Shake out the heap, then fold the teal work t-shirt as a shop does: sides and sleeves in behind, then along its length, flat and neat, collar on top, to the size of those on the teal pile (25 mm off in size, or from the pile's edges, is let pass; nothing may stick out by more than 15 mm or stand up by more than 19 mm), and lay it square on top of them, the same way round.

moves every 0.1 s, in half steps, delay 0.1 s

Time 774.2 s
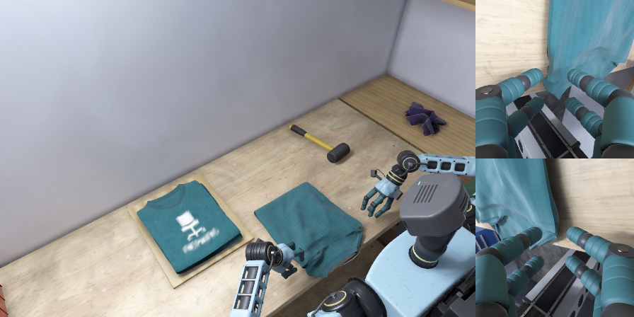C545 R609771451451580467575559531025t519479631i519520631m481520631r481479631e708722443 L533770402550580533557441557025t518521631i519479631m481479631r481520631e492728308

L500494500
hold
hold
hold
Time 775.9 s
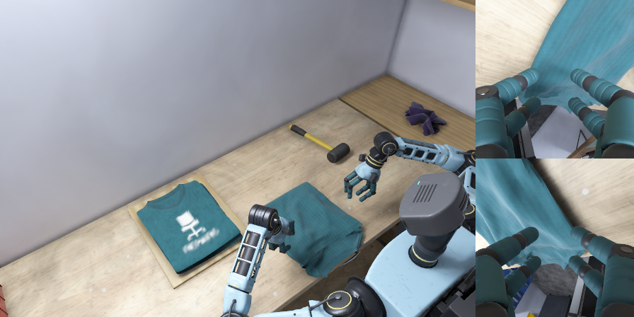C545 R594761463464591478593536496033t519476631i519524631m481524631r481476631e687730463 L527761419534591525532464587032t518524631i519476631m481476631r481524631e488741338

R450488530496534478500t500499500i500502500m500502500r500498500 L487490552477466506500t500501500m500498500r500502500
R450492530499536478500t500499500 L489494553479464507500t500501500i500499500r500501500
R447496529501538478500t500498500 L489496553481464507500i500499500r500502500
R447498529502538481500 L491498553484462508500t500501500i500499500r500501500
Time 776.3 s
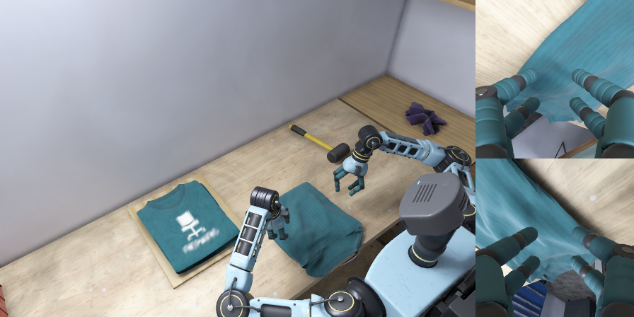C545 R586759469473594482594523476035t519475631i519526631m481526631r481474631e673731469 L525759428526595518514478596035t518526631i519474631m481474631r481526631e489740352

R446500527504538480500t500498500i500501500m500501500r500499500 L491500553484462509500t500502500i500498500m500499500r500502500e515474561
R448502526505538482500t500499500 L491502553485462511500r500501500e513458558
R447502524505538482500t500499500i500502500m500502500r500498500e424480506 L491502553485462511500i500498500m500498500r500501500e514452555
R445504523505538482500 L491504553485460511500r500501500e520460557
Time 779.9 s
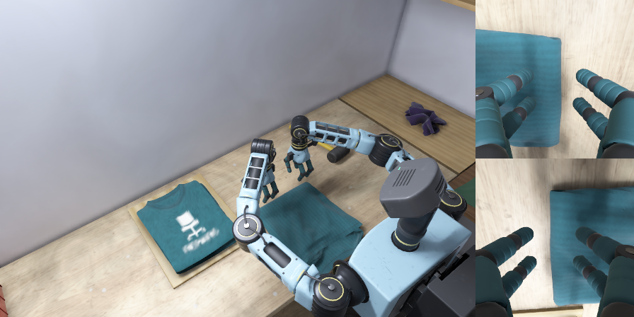C545 R548764495502600495556495417043t519470631i519530631m481529631r481471631e620723478 L513764470502600495445505583043t518530631i519470631m481471631r481530631e499723397

hold
R502504499 L501504497
R505510496 L503510497
R507524497 L505522496
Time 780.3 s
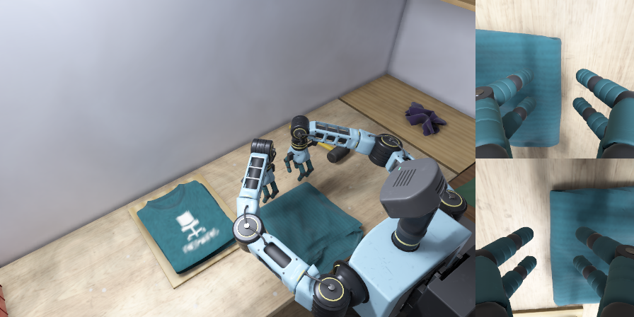C545 R548764495502600495556495417043t519470631i519530631m481529631r481471631e619723478 L513765470502600495445505583043t518530631i519470631m481471631r481530631e499723397

R507536497t500501500i500498500m500498500r500501500 L505534497t500499500i500502500m500502500r500498500
R508544498i500499500m500499500 L505544497i500501500m500501500r500499500
R510548498i500498500m500498500 L504548498
R509546496499500498500i500499500m500499500 L505548497499500498500
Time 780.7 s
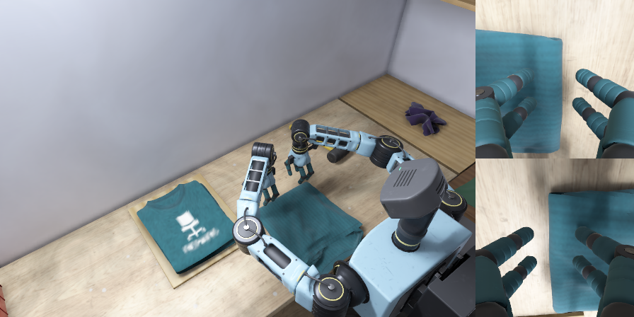C545 R549770495503600495556495417042t519471631i519529631m481529631r481471631e621725478 L513769470502600495445505583042t518529631i519471631m481471631r481529631e499726397

R509544496t500501500i500498500m500498500r500501500 L505544497i500501500m500501500r500499500
R505540497i500499500m500499500 L504540498t500496500i500506499m500507499r500494499
R505536497 L504536498500498500500t500500501i500501500m500501500r500499500
R503534497 L501532497t500499500
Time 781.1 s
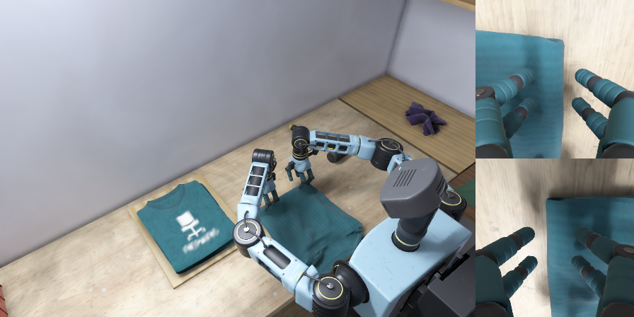C545 R550777495503600495556494417040t519472631i519527631m481527631r481472631e622729479 L514777470503600495445506583040t518528631i519472631m481473631r481528631e499729397

R503530497m500501500 L501530497t500501500
R501526497 L501528497
R501524497 L501524497
R502522499 L501522497
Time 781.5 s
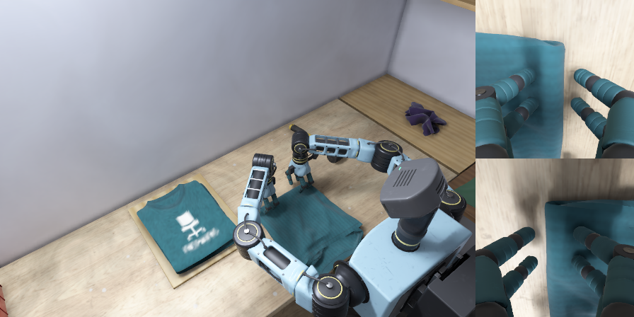C545 R550783495504600495556494417039t519472631i519527631m481528631r481472631e622731478 L514783470503600495444506583039t518528631i519473631m481473631r481527631e499732397

R502522499 L501520497
R502518499 L501518497
R501514497 L501514497
R501510497 L502510499m500499500
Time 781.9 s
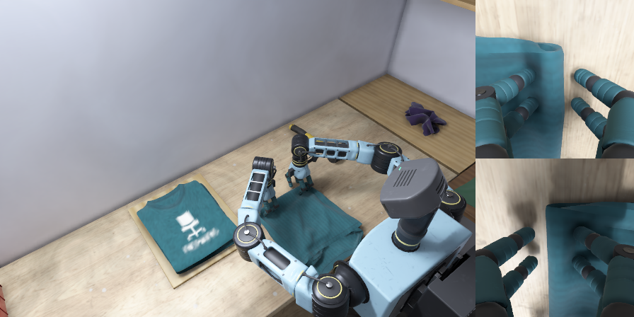C545 R550786495503600495556494417040t519472631i519528631m481528631r481472631e622733478 L514786470503600495444506583039t518528631i519473631m481473631r481527631e499733397

R501508497 L502508499
Ri500501500
Ri500501500 Li500498501m500497501
hold
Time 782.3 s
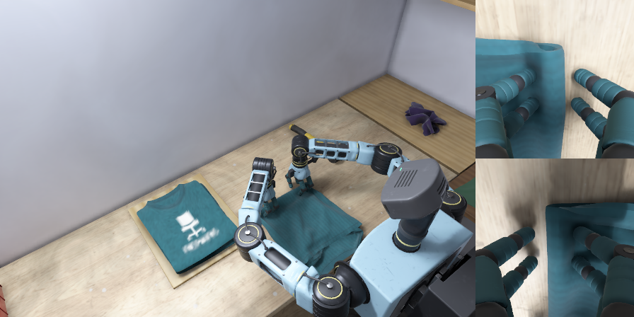C545 R550787494504600495556494417039t519472631i519527631m481527631r481472631e622733478 L514787470503600494444507583038t518528631i519473631m481474630r481527631e500734397

hold
R501506497t500502500i500497500m500498500r500503500 L503506497t500498500i500503500m500502500r500496500
R503508497t500507498i500490498m500490498r500511498 L504508494t500493498i500510498m500509498r500490498
R504508494t500502500i500497500m500497500r500503500 L504508494t500496499i500505499m500504499r500495499
R504508494t500509498i500486497m500487497r500513497 L504508494t500490498i500515496m500514497r500485496
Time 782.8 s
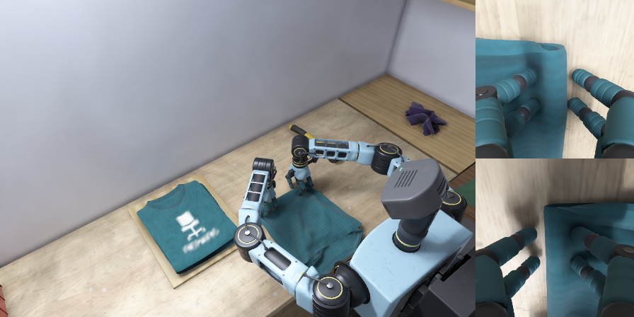C545 R550787494504600494556493417032t519476630i519524630m481524630r481477630e622733478 L515787469503600494444507583031t518524630i519477630m481477630r481522630e500734397

R503508497t500502501i500498501m500498501r500501501 L503508497t500499501i500502501m500502501r500497500
R503508497t500504499i500494499m500494499r500507498 L503508497t500491498i500515496m500514497r500485496
R503508497t500511497i500482494m500482495r500518494 L501508497t500483493i500526489m500525489r500475488
R505508496t500521491i500470485m500470486r500531484 L502508495t500479491i500530485m500530485r500470484
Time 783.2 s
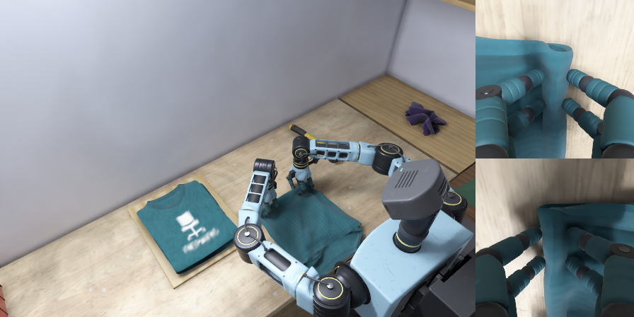C545 R551787493504600495556494417023t519480630i519519630m481519629r481483630e623733478 L515787468503600494445506583016t518517629i519485628m481484629r481514629e499734396

R505508496t500521491i500469484m500469485r500530484 L502508495t500483493i500525487m500526487r500474486
R505506496t500517493i500476487m500473486r500525486
R504506494 L503506492t500483493i500523487m500524487r500474485
Rt500517492m500474486r500526485 Lt500482492i500524487m500524487r500473484
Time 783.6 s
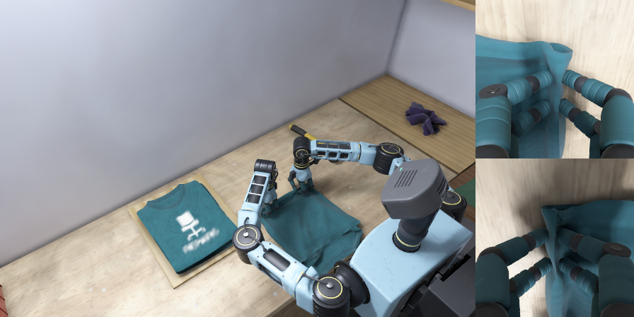C545 R551787493503600495556494417005t519488628i519508626m481511627r481490628e624734479 L516787468503600495444506583005t518513628i519491627m481491627r481510628e499734396

Rt500518491i500476486m500474485r500527484 Li500524486
Rm500474485 Lm500524486r500472483
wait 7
Rm500474485
hold
hold
hold
R503504497 L501504497
R503494497e499490498 L501494497e503492501
R503478497e499474498 L501478497e503476501
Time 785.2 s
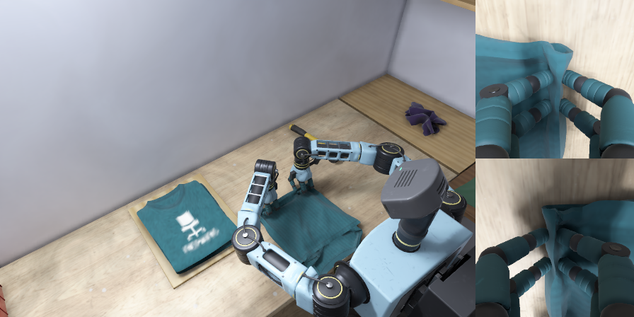C545 R552787492503600495556494417005t519488628i519508627m481510628r481490628e625734479 L516787467503600495444506583005t518513628i519492627m481491627r481510628e498734395

R501458497e497456499 L501458497m500525486e503456501
R501440497i500476486r500528483e497444499 L502440495t501482491i500525485e500444500
R501432497e496440500 L503432497r500472483e501438502
R503434497m500473484e497442499 L501436497m500525485e501442502
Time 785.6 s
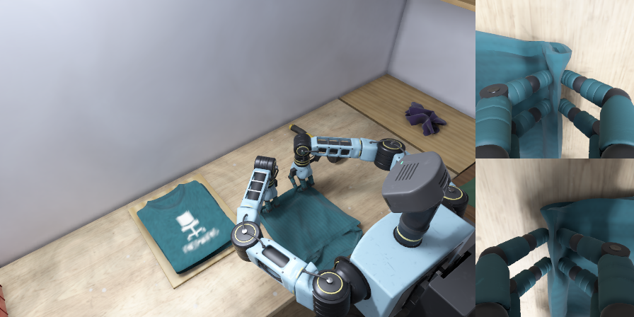C545 R552782492503600495556494417004t519488628i519508627m481510628r481491628e625728479 L516782467503600495444506583004t518512628i519491627m481491628r481510628e498728395

R504442498e497446499 L499442498e503446503
R502444499e497446499 L499444498i500526485e503446503
R502446499e495446498 L501444497e503446503
R501446497i500475486e495446498 L501444497m500526484e503446503
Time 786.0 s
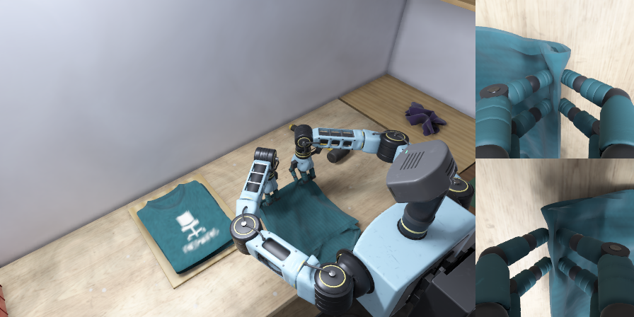C545 R552771492503600495556494417004t519488628i519508627m481510628r481491628e625718479 L516771467503600495444506583004t519512628i519491627m481491628r481510629e498719395

R501442497e495444498 L501442497e503444503
R501442497e495442498 L501442497e503442503
R501446497e497444497 L501448497e503444503
R501460497t500519491e497454497 L501460497e503454503
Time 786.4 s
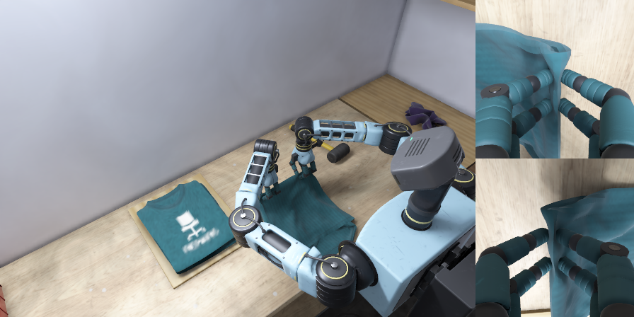C545 R552762492503600495556494417004t519488629i519508627m481510628r481491628e625709479 L516762467503600495444506583004t519512628i519492628m481491628r481510629e498709395

hold
hold
Ri500475485r500528483
hold
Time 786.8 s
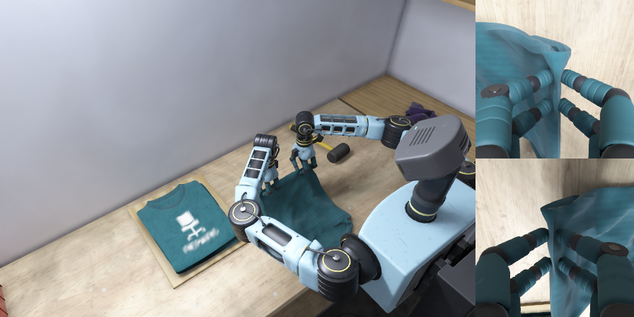C545 R552757492504600495556494417004t519488629i519508627m481510628r481491628e625703479 L516757467503600495444506583004t519512628i519492628m481491628r481510629e498704395

hold
Rm500472483
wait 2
R502496499r500529482 L501496497
R504492498501500502500 L501494497
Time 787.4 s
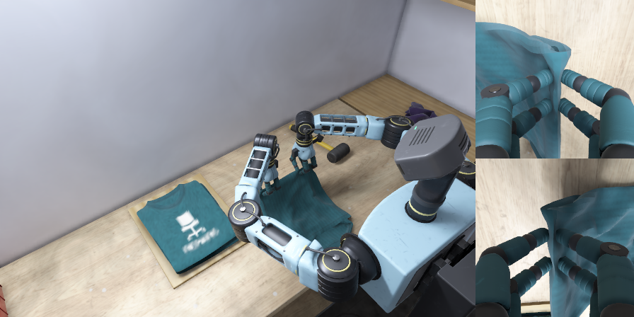C545 R552757492503600495556494417004t519488629i519508627m481510628r481491629e625703479 L516757467503600495444506583004t519512628i519492628m481491628r481510629e498704395

R503488497503500501500 L503488497503500501500
R503484497503500503500 L503484497503500503500
R503478497505500502500 L503478497506500504500
R505472496506500504500 L503472497506500504500
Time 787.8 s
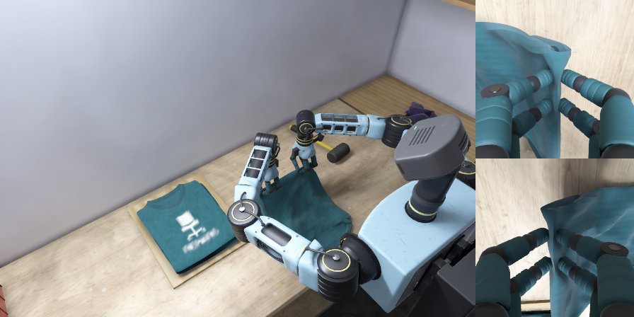C545 R552755492503600496556495417004t519488629i519508627m481510629r481491629e626702479 L516755467502600496444505583004t519512628i519492628m481491628r481510629e497703394

R504466494507500506500 L502466495506500504500
R504462494507500506500 L502460495509500505500r500471482
R504456494510500507500 L502456495510500507500t500481491
R504452494510500507500 L504452494510500507500
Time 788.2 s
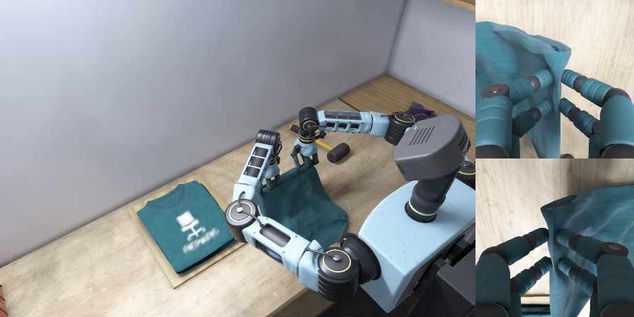C545 R552750492500600500556500417004t519488629i519508627m481510629r481491629e628700480 L516750467500600500444500583004t519512628i519492628m481491628r481510629e496701393

R504448494510500507500 L504450494510500507500
R506448493510500507500t500520490 L504448494510500507500
R504448494510500508500 L503448497512500508500
R504450494512500508500 L503448497512500508500
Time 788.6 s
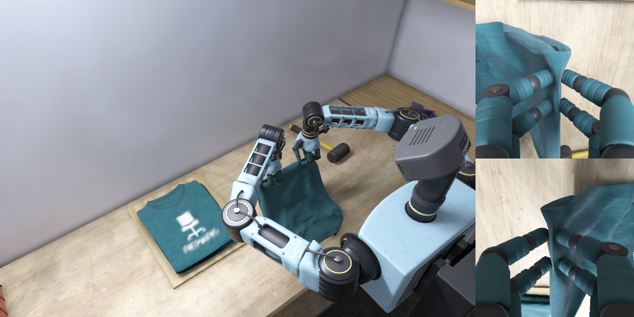C545 R553742491496600506555508417004t518488629i519508627m481510628r481490629e630697481 L516742466496600506444493583004t518512629i519492628m481491628r481510629e494698391

R505450496512500508500 L505450496512500508500
R505450496512500508500 L504450494510500508500
R503450497512500508500 L502450495510500508500
R503450497513500509500 L502452495512500508500
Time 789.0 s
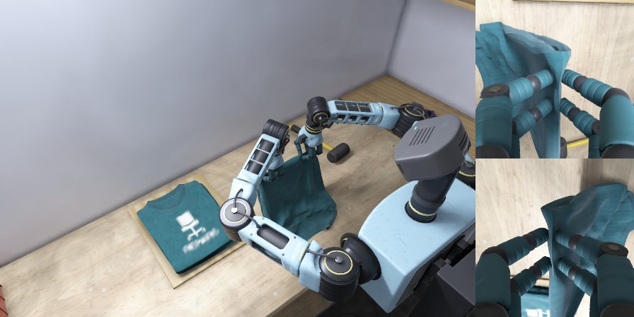C545 R553734491491599513555516418004t518487629i519508627m481510628r481490629e633694482 L516734466491599513445484582004t518513629i519492628m481491628r481510629e492695389

R503452497513500509500 L503452497513500509500
R504452494513500509500i500475485r500530481 L503452497513500509500
R502452495513500509500 L502452495514500511500
R502452495516500510500 L502452495516500510500
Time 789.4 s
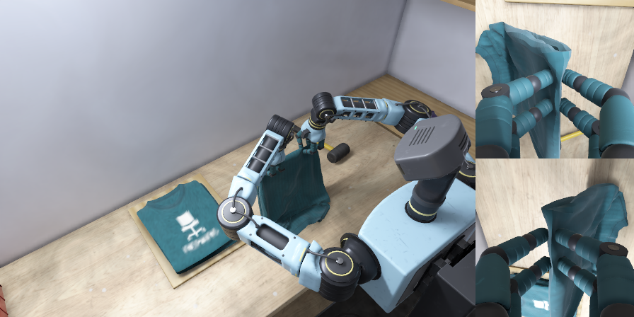C545 R553726490486597521554525419004t518487629i519507627m481509628r481490630e635691482 L517726466486597521446475581004t518513629i519492627m481491628r481510629e491691388

R503454497516500510500 L502452495516500510500
R503454497516500510500 L503454497515500509500
R503454497513500509500 L503454497513500509500r500470481
R503454497513500509500 L503456497513500509500t500480490
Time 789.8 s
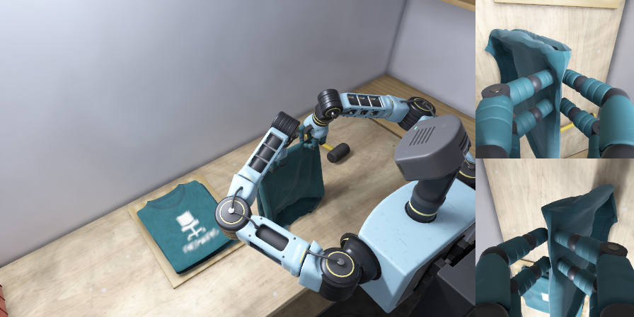C545 R553718490481594529552535422004t518487630i519507627m481509628r481490630e637688482 L517718466481594529448465578004t518513629i519493627m481492628r481510629e490688386

R503456497515500509500r500531480 L503456497514500511500
R503458497516500510500t500521489 L502458495516500510500
R503460497516500510500 L504460494516500510500
R503460497516500510500 L502460495516500510500i500525485
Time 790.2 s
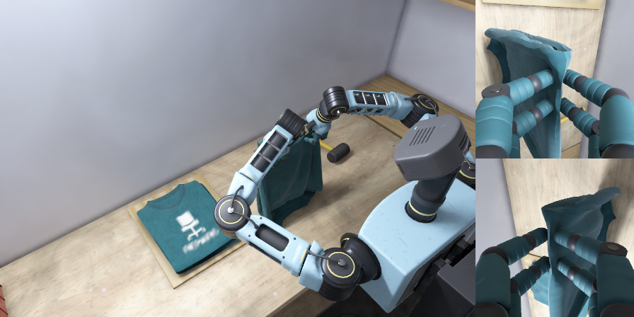C545 R553711490476590537550544425004t518487630i519507627m481509628r481489630e638685482 L517711466476590537450456575004t518513629i519493627m481492628r481510630e490685385

R502462495514500511500 L503462497514500511500
R503462497514500511500 L501464497514500511500
R501464497514500511500 L501464497514500511500
R501464497516500510500 L501464497515500509500
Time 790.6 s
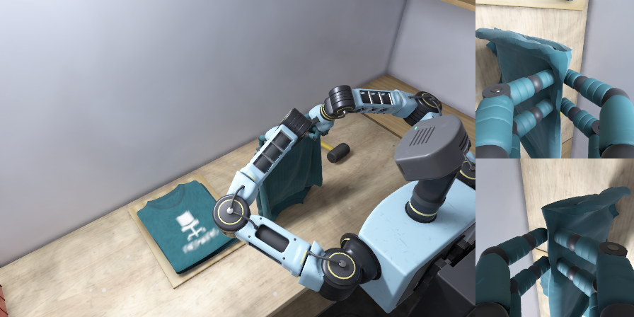C545 R553704490470585544547553429004t518487630i519506627m481508628r481489630e640683482 L517705466471585544453447571004t518514630i519493627m481492627r481510630e489683384

R499466498516500510500m500474484 L502464499515500509500t501479489
R500466500516500510500 L502466499515500509500
R500466500516500510500 L500468500516500510500
R501468502515500509500 L500468500516500510500
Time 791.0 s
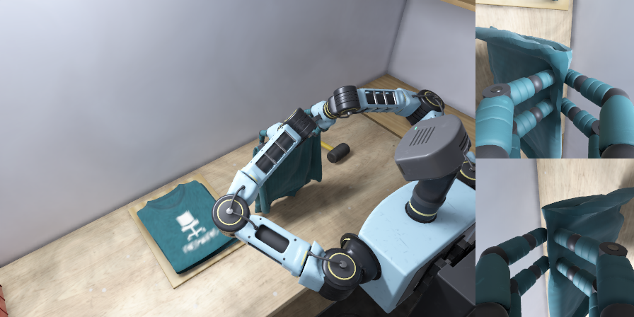C545 R553699490466579551544562434003t518487630i519506627m481508628r481489630e641681482 L517699466467579551456439566004t518514630i519494627m481492627r481510630e489681382

R500468500515500509500 L498470501514500511500
R498470501516500510500 L498470501514500511500
R498470501516500510500 L498470501516500510500
R499472503514500511500 L499470503516500510500
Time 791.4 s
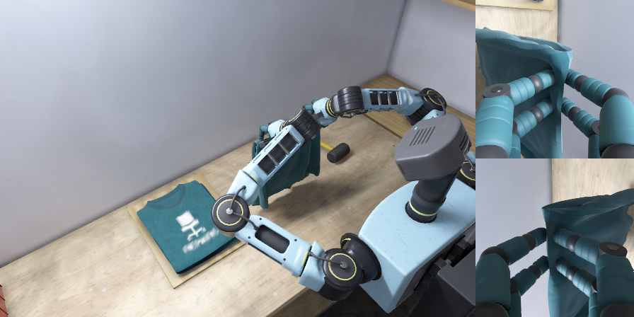C545 R552694491462572558540569440003t518487630i519506626m481508627r481489630e642679481 L516694467462572557460431560004t519514630i519494627m481492627r481510630e489680381

R499472503514500511500 L499472503516500510500
R499474503514500511500 L499474503514500511500m500525485
R499476503513500509500 L499476503513500509500r500469480
R499480503512500508500 L498480501512500508500
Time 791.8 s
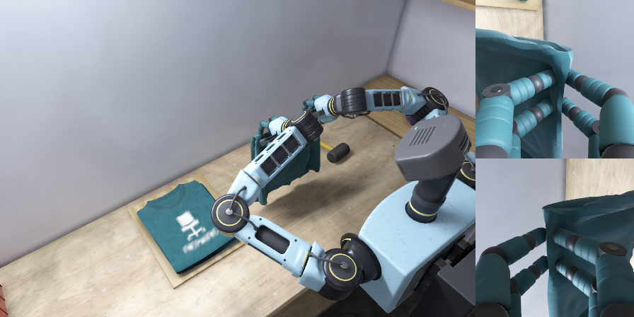C545 R552689492458565563536576446003t518486630i519506626m481507627r481488631e643679481 L515689468458565563464424554003t519514630i519494626m481493627r481511630e488678381

R498482501511500506500 L498482501511500506500t500478489
R498486501510500507500 L498486501510500507500
R500488500507500506500 L498488501507500506500
R500490500506500504500 L500490500506500504500
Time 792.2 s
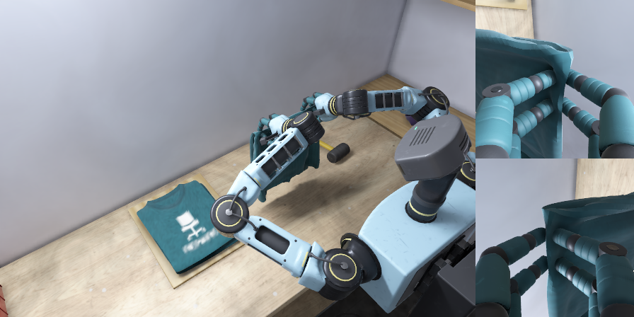C545 R551686493455560567533580450003t518486630i519505626m481507627r481488631e643678481 L515686468456560567467420550003t518514630i519494626m481493627r481511630e488678380

hold
R501494497503500503500 L501494497503500503500
R501496497
L501498497
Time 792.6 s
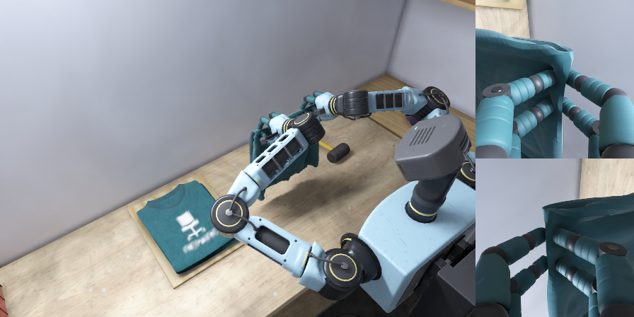C545 R551685493454557568532582452003t518486630i519505626m481507627r481488631e644678481 L515685469455557569468418548003t518514630i519495626m481493627r481511630e488678380

hold
hold
hold
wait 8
B500501500
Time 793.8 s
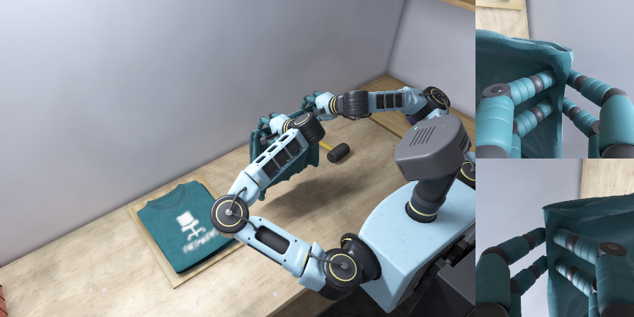C545 R551685493454557568531582452003t518486630i519505626m481507627r481488631e644678481 L515685469455557569469418548003t518514630i519495626m481493627r481511630e488678380

B500507500
B500516500
B500525500
B500534500
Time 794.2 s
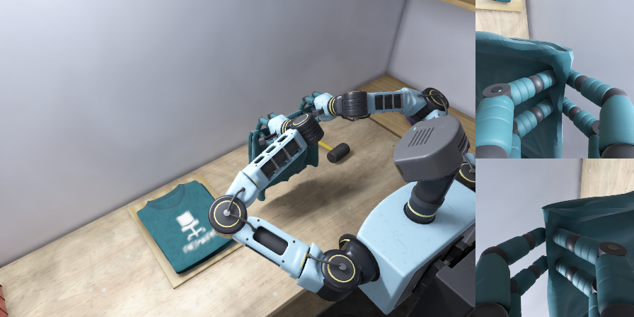C545 R549685492454557568531582452003t518486630i519505626m481507627r481488631e641678480 L513685467455557568469418548003t518514630i519495626m481493627r481511630e486678378

B500542500
B501550500
B501556500
B500560500
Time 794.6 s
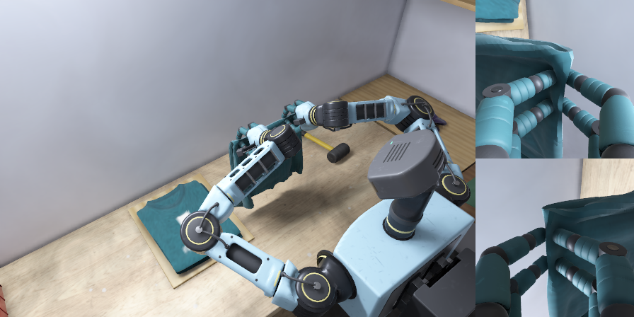C545 R532685481454557568531582452003t518486630i519505626m481507627r481488631e627678470 L496685456455557569469418548003t518514630i519495626m481493627r481511630e471678368

B500563500
B500566500
R500498496 B501567500
B501566500
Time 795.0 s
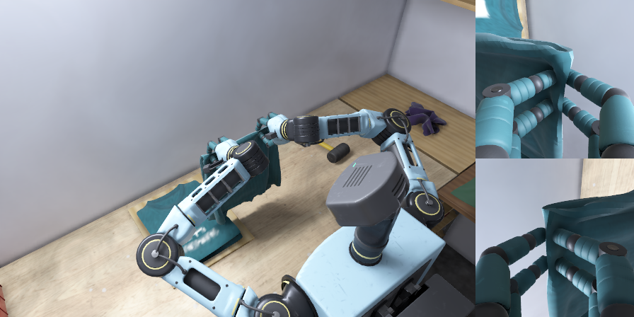C545 R510685466454557568531582452003t518486630i519505626m481507627r481488631e605678456 L473685441455557569469418548003t518514630i519495626m481493627r481511630e449678354

B501563500
B500560500
B500555500
B500549499
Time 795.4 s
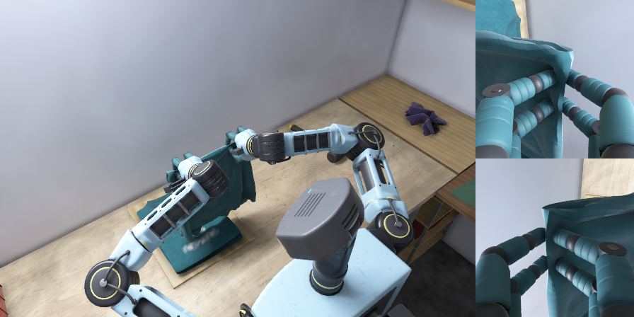C545 R487685451454557568532582452003t518486630i519505626m481507627r481488631e583678441 L451686427455557569468418548003t518514630i519495626m481493627r481511630e427678339

B500542500
R507500501500500500500 B500534500
B500525500
B500516500
